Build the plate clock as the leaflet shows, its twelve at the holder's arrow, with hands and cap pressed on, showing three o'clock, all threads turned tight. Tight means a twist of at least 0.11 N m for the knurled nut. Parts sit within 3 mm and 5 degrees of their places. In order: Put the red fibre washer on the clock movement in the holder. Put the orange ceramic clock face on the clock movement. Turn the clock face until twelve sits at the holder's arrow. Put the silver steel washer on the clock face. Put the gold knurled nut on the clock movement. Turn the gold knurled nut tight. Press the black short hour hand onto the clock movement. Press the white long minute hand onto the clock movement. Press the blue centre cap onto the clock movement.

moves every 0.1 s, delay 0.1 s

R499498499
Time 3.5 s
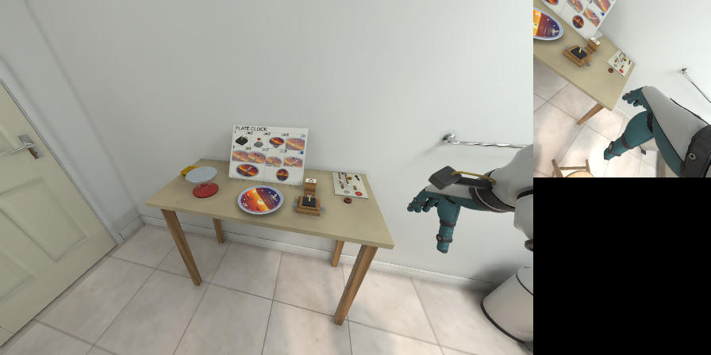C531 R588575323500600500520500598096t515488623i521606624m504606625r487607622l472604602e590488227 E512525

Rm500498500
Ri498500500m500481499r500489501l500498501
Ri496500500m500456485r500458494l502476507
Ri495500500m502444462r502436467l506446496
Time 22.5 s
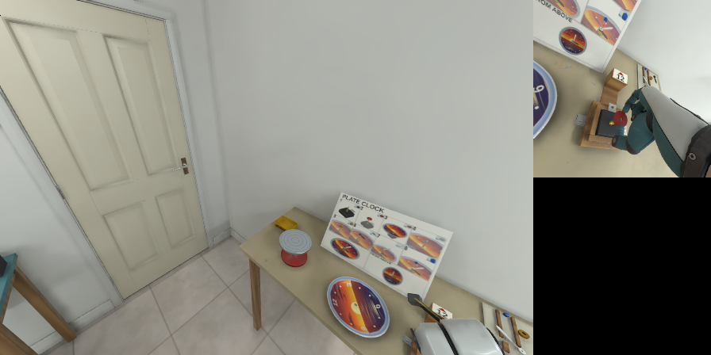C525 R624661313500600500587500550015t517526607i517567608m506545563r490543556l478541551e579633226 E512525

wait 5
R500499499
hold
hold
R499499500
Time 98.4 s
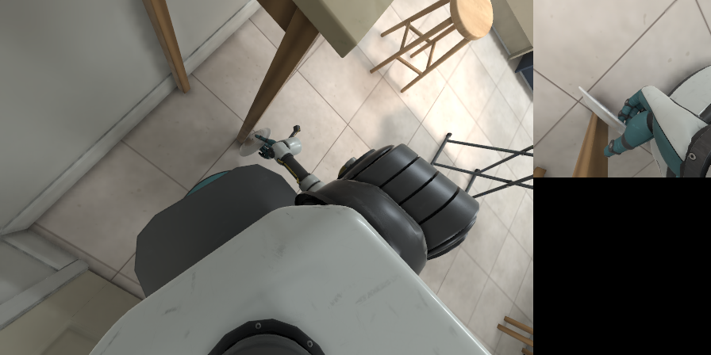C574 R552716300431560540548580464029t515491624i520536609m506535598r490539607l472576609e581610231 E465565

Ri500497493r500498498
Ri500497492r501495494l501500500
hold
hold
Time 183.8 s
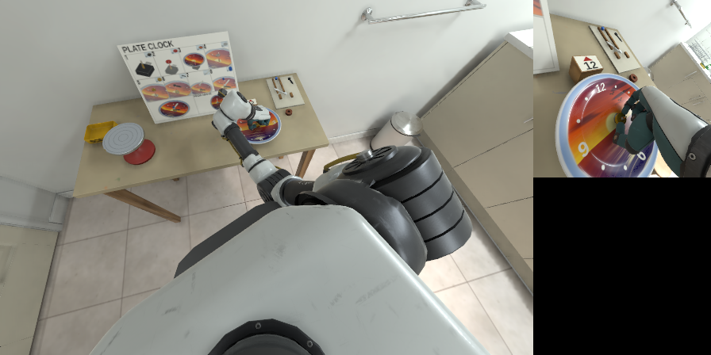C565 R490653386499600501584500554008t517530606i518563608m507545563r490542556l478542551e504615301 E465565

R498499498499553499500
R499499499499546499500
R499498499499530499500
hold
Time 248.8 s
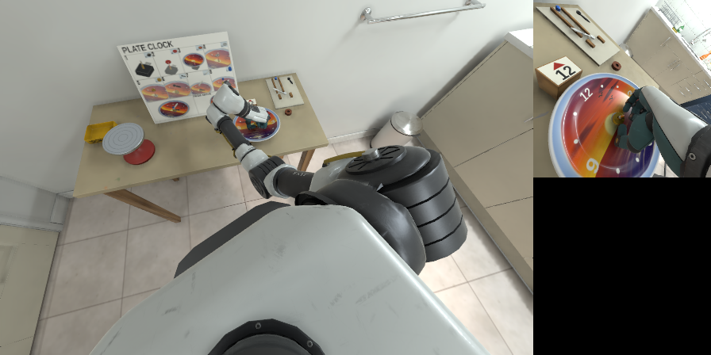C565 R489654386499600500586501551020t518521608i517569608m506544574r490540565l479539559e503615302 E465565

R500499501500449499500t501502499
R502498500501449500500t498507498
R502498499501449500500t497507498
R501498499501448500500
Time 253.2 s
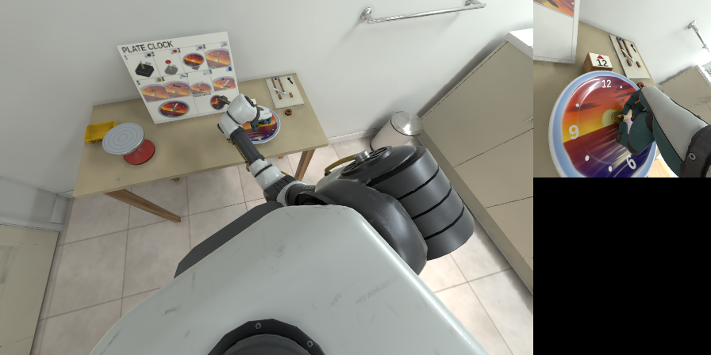C565 R490654386500600500555500583004t513533605i518561607m506545563r490543556l478542551e510621295 E465565

R494499502500521500500
R493499502500519500500
R493499504501513500500t505508496i502490495
R493498505501509501500
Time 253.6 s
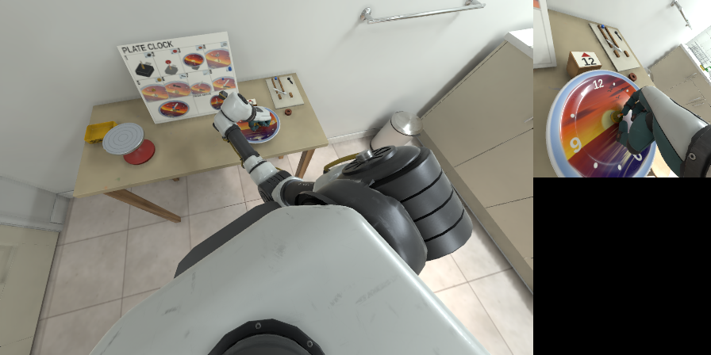C564 R490654386500600500573500568002t513535604i518559606m506545563r490543556l478542551e506618298 E465565

R493498505500509500500t505510496i502488495
R494499504500509500500
R494499504500510500500t507511495i503487494
R494499504500515501500
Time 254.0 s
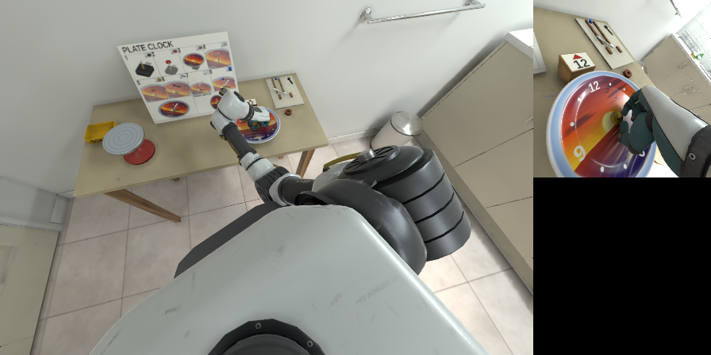C565 R490654386501600500582499558001t512535605i519559608m506545563r490543556l478542551e504616300 E465565

R493499504500521501500
R490499505500524501500
R489499504500525500500t506506498i494491494
R490499504500526500500
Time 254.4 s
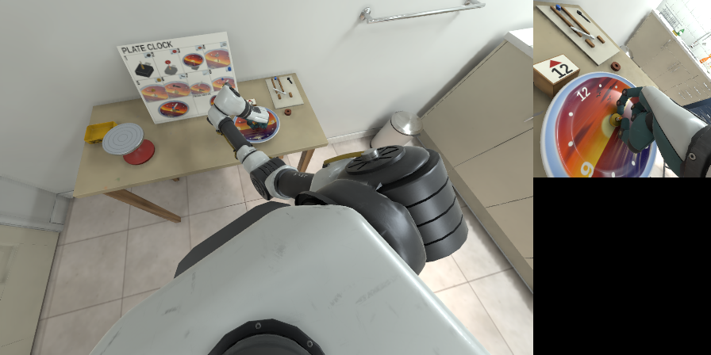C564 R490654386500600500596500530000t512542602i526556607m506545563r490543556l478542551e500611306 E465565

R491498504500525500500t507504499i495488494
R493498504500523501500t508505499i499486493
R493498504500520501500
R493499504500513501500t508505499i502486492
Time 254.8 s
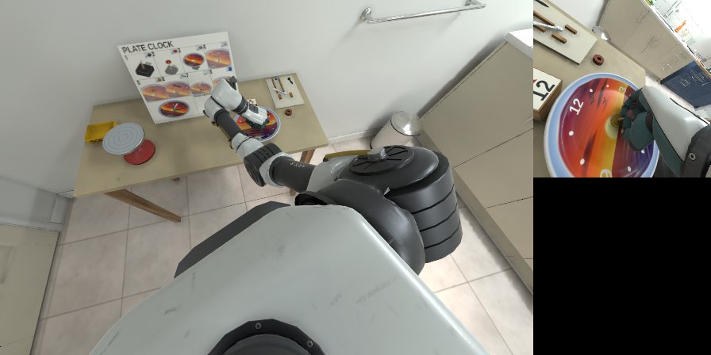C564 R490654385500600500600500498000t511545601i520555608m506545563r490543556l478542551e497605314 E465565

hold
R494499504
hold
Rt508505498i503486492
R498500501500500500500
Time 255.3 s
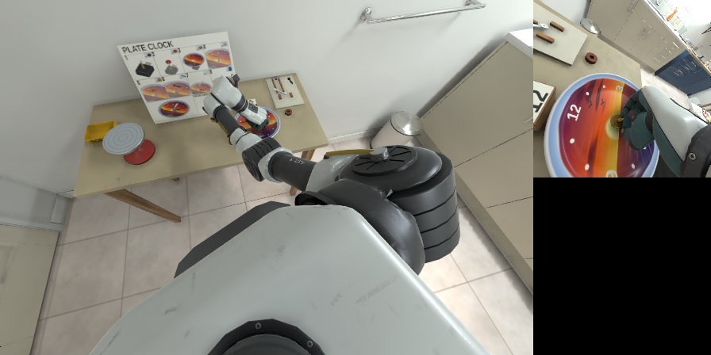C565 R490653385500600500600500493000t511546602i519554608m506545563r490543556l478542551e496603315 E465565

hold
hold
R497499502t508507497i503486492
hold
R495499503500497500500t507504498i502490493m500499501r500499501l500500501
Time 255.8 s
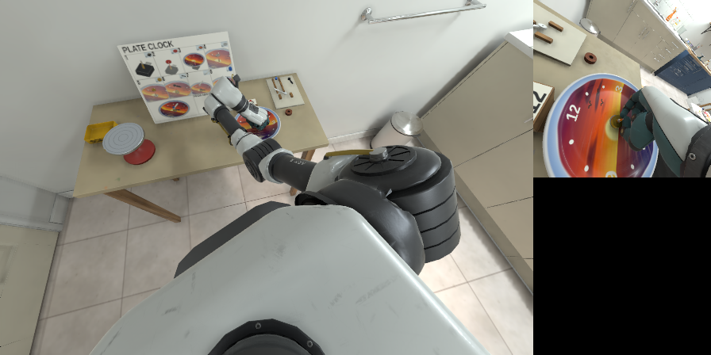C565 R491653385500600500600500492000t511544603i519553608m506545563r490543556l478542551e497604314 E465565

R493500505500493500500t506494502i500502497m500501504r500500503l501499503
R492500505500486501500t505484503i498513499m500499509r500498508l501498507
R493499505501479501500t504482505i498515500m500501507r500498505l500498505
R495500505500468501500t505478507m500499504r500499503l500499503
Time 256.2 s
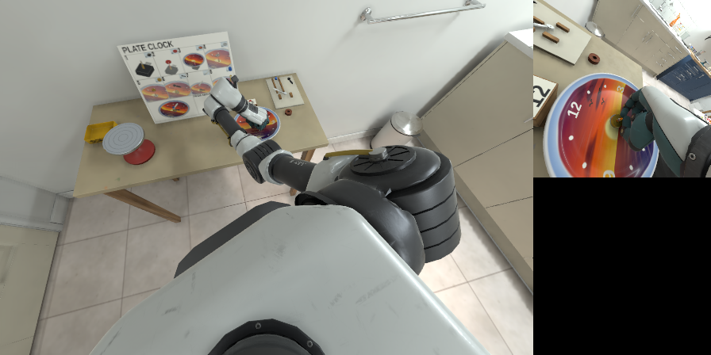C565 R490654385500600499600500504000t511543601i518559607m506545569r490542561l479540555e498607311 E465565

R494500505500457501500t507477508m500500502r500500502l500500502
R494501504500450501500t509478506m500499503r500500502
R497500503501448499500t511486502m500499503
R501499501501448499500t502502499r500500502l500500501
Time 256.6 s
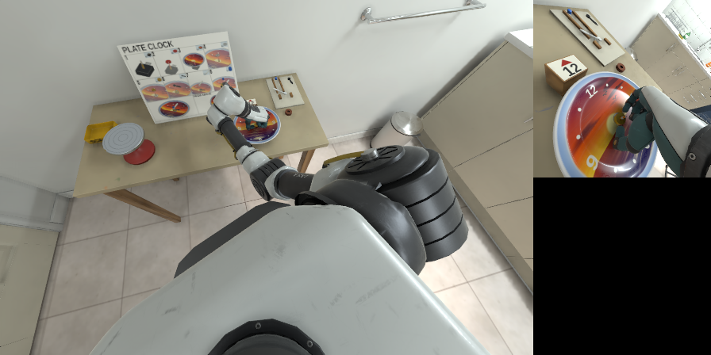C565 R489654386499600499581501558022t518519608i517568608m506544573r490541564l478539558e506617298 E465565

R502497500501448500500t499508499
R502497499500448501500t497509499r500499501
R501498500500448500500t498505499r500499501l501500501
R499499500500448500500
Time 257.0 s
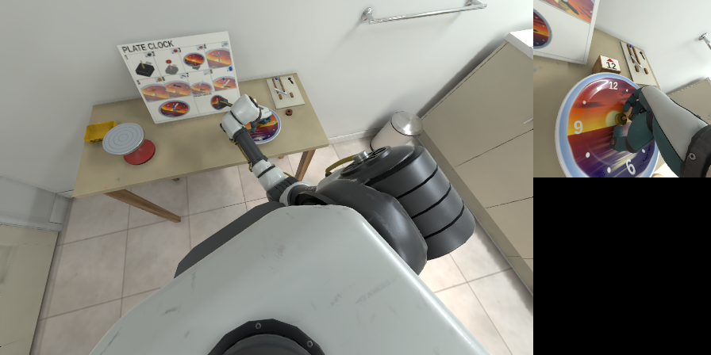C565 R490654387500600499524501597016t518525607i517568608m506543574r490541566l478539559e519623292 E465565

R498499500501449501500
R498498500500452501500
R499498500500457501500
R499497500500470501500
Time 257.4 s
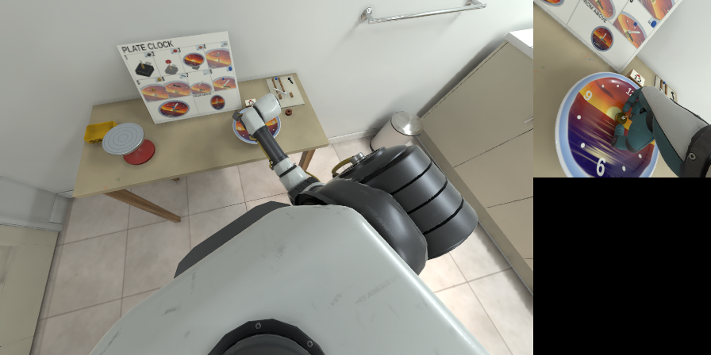C565 R489654387500600500458500591015t517526607i517568608m506543574r490540566l479539560e534623296 E465565

R500498499500486501500
hold
hold
hold
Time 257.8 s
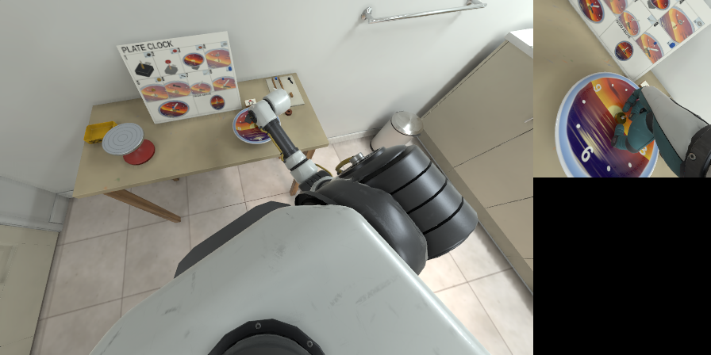C565 R489654387500600500441500581015t517526607i517568608m506543574r490540566l479539560e538622298 E465565

R500499499500501500500t500503500i500495500
R500499499500502500500
R499499499500502500500i500495500
R499499499500502499500t500503500i501495500
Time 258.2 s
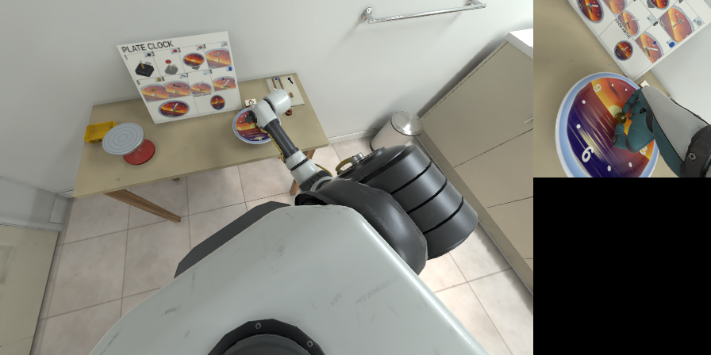C565 R489654387500600500443500582011t517528607i517565608m506543574r490540566l479539560e537622298 E465565

R499499499500503499500i500500499
R500499499500503500500t500500499i500498499
R500499498500503500500t501504497i501494496m500500498r500500498l500500498
R500499499500504500500t501508496i502489495m500500497r500500497
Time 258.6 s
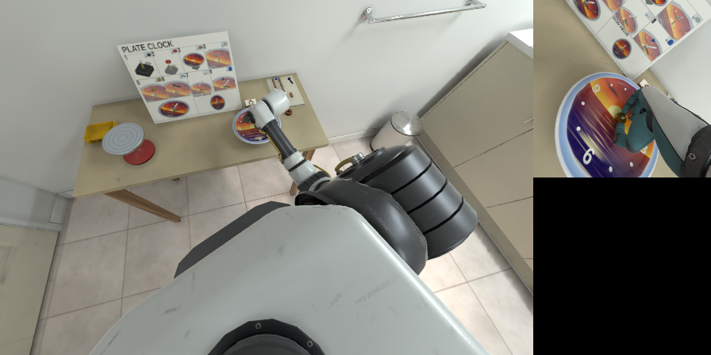C565 R489654387500600500446500584009t517529606i518564608m506543574r490540566l479539560e536622297 E465565

R499499499500507500500t501510496i502488495m500500497l500500497
R499498499500510500500t501511496i502487495m500500497r500500497
R499499498500516500500t502512495i503487494m500500497r500500497l501500498
R500499498500522500500m500500497r500500497l501501498
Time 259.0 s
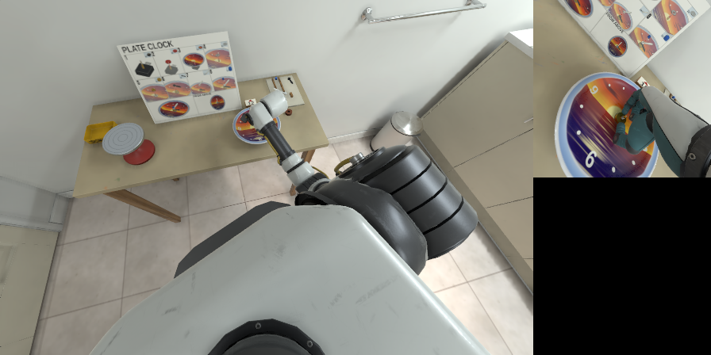C565 R489654387500600500455500589008t516530606i518562608m506544570r490540563l479539557e533623296 E465565

R500499498500526500500m500500497r500500497l501501498
R499500498500527499500t504512494m500500497r500500497l500500498
R499500498500527499500m500500497l500500498
R499500498500526500500m500500497r500501497l500500498
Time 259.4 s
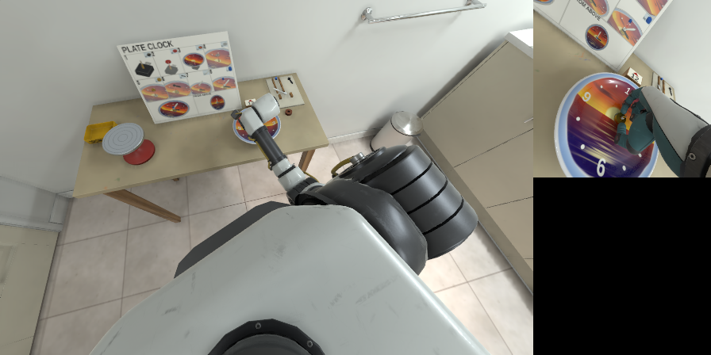C565 R489653387500600500487500599007t514531607i521562608m506544566r491540559l479540554e525624292 E465565

R499500499500520500500
R499500499500514499500t507512494i500486492m500501498l500501498
R499500499500510499500
R499500499500510500500t508512493r499501499
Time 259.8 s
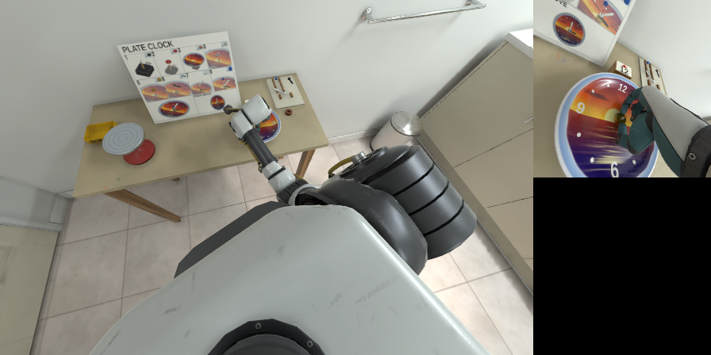C565 R490653387500600500512500599007t513531607i520562608m506544564r491541557l479541552e520623292 E465565

R498500499500509500500
R498500499500509500500
R497500499500509500500t508512493i501487493r500502499l500501500
R497500499500509500500
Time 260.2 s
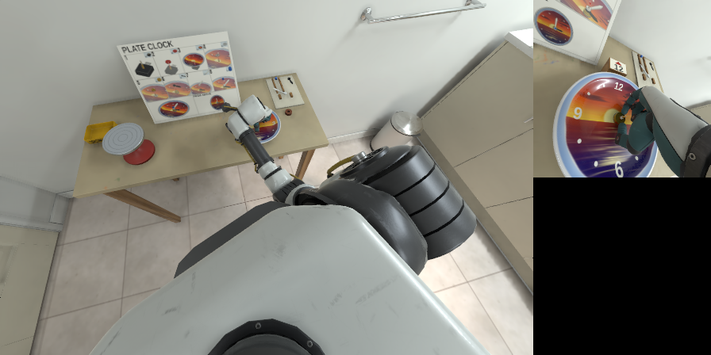C565 R490653387500600500524500597007t513531607i519562608m506545563r490542556l478541551e517623292 E465565

R497500500500509500500
R496500500500509500500
R496500500500510500500t509512493i502488494
R496500500500510500500
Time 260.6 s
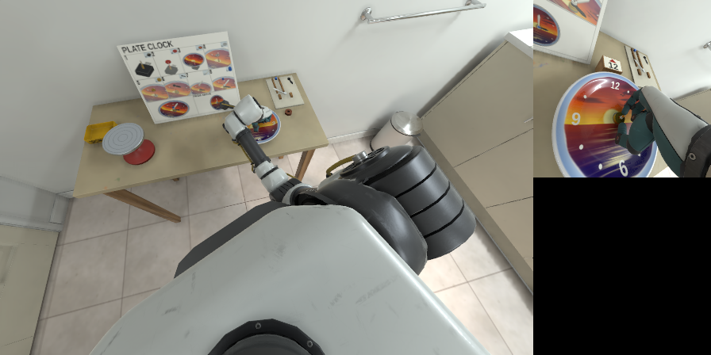C565 R490653387500600500535500594007t513531607i518562608m506545563r490543556l478542551e514622293 E465565

R496500500500509500500
R496500500500509500500
R496500500500509500500
R495500501500509500500
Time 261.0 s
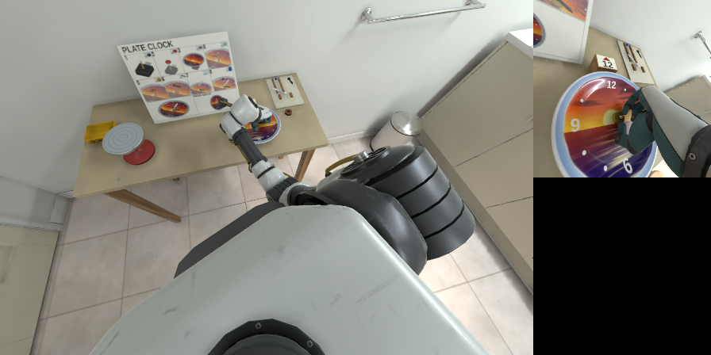C565 R490653386500600500546500589007t514531606i518562608m506545563r490543556l478542551e512621293 E465565

R495500501499509500500
R495500501500510501500
R495500501500516501500
R495499502500522500500t510511494i502489495
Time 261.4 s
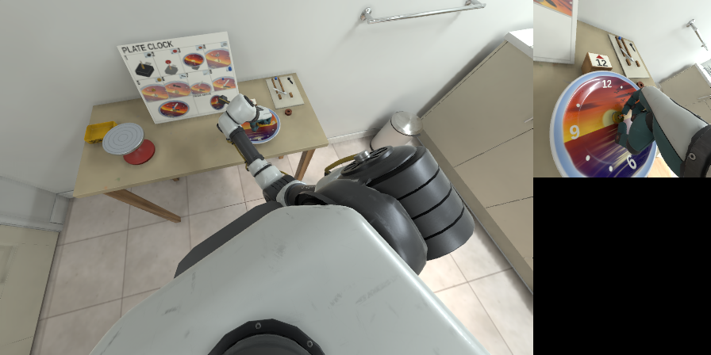C565 R490654386500600500557500582006t514532606i518561608m506545563r490543556l478542551e509620295 E465565

R494499502500526500500
R494499503500527500500
R494500504500526500500t504509496i502489494
R494500504500526500500
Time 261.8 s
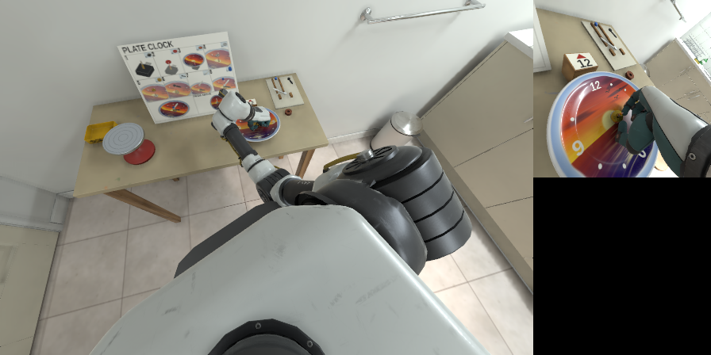C564 R490653386500600500582500558003t515534604i518560607m506545563r490543556l478542551e503616301 E465565

R494501504500526500500t504510497i502487494
R495501504500527500500
R496501503499527501500
R496501503499526501500
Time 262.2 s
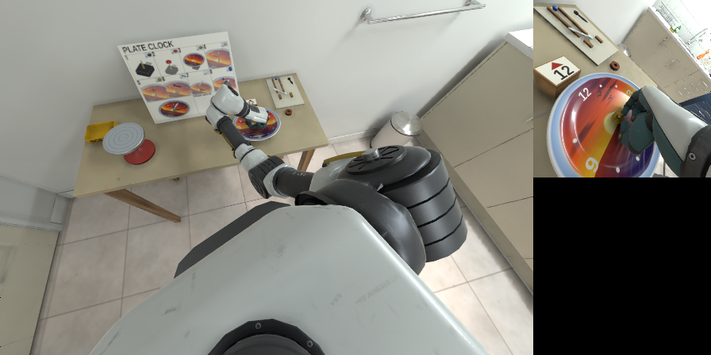C564 R490653386501600500597499525001t510536604i518559608m506545563r490543556l478542551e499609308 E465565

R496500503500523500500
R496500504500520500500t508509496i503487493
R496501504500512500500
hold
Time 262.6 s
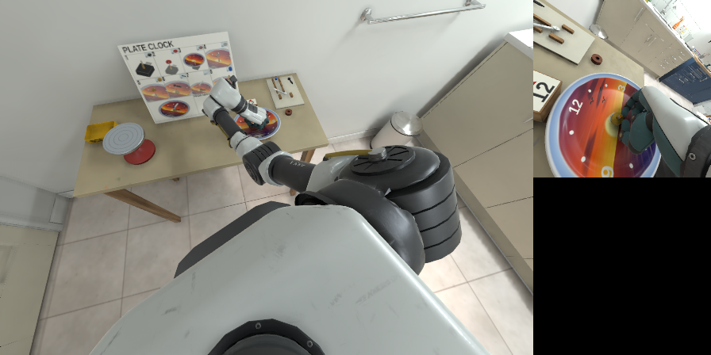C564 R490653386501600500600500495000t511538603i518557607m506545563r490543556l478542551e496603315 E465565

hold
R497501504499500501500
hold
hold
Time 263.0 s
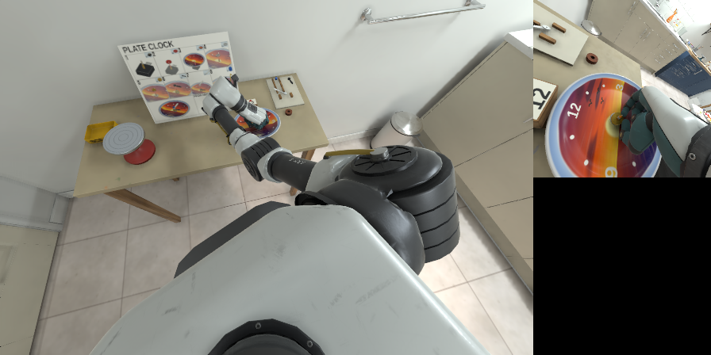C564 R489653386501600500600499493000t511539603i519557607m506545563r490543556l478542551e496603315 E465565

R499500501500500500500
hold
Rt508509497i503487493
R498500502
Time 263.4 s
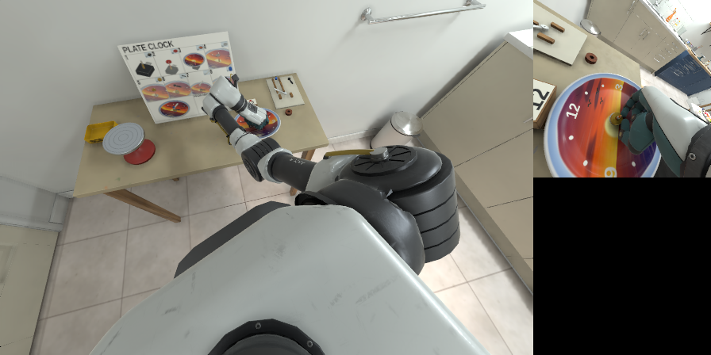C565 R490653385501600500600499493000t512539603i519556607m506545563r490543556l478542551e497603314 E465565

R498500502t507509497
Rt506506498i502491494m500500501r500499501l501499501
Rt505497502i500501498m500500502r500500503l500499501
Rt505489505i499511500m500499507r500499506l501497505
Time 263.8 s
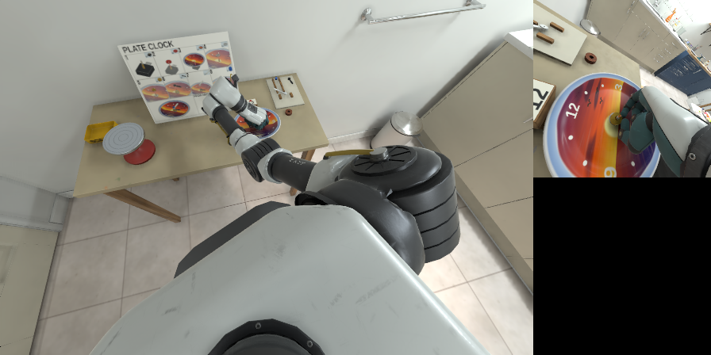C565 R490653385501600500600499493000t512539603i519556608m506545563r490543556l478542552e497603314 E465565

Rt504486504i498513500m500499506r500498506l500498505
Rt505484504i498513501r500499504
Rt507484504i499506500m500500506r500500502
Rt507490502r500500502l501500502
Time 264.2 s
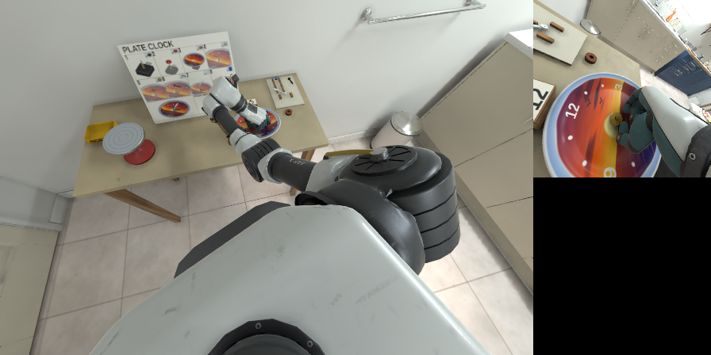C565 R489653385500600500600500493015t515526606i517569608m506543570r490541562l478539557e496603314 E465565

Rt501499500i500499500
Rt498503499i500499500r500500502
Rt498504499r500500502l500500502
R500498499500497500500
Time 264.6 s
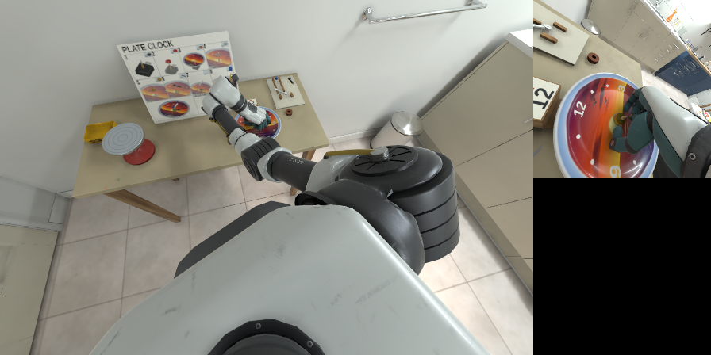C565 R490653385501600500600499493018t518523606i517569608m506543575r490541564l479539558e497603313 E465565

R499499502500493500500r500499501
R499499502500485501500
R499499500500476501500
R500499499500466500500
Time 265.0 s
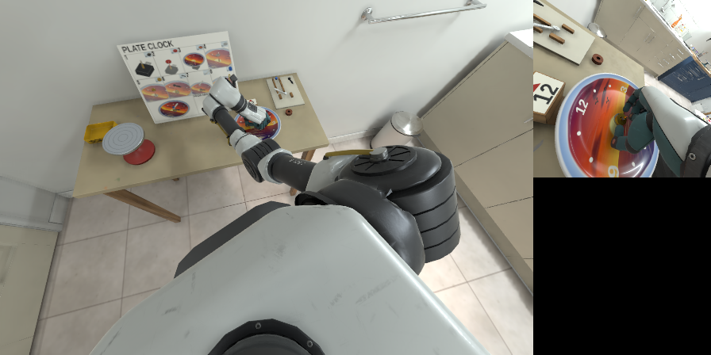C565 R489654386500600499600500507017t517524606i517569607m506543575r490540566l479539560e498607310 E465565

R501499499501457500500
R501498499501454500500
R501498499501456500500
R501498500500464500500
